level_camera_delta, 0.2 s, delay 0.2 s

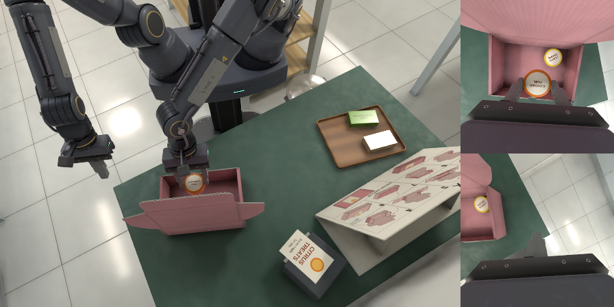R -409 724 350, 2 97 -26, -100 0 -8, 0. L -164 756 331, 3 97 -25, -100 0 -9, 57. Base. Camera 886, -7 87 48, 100 8 0

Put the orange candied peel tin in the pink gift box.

R500500500 L451521500500501501498 B500500500
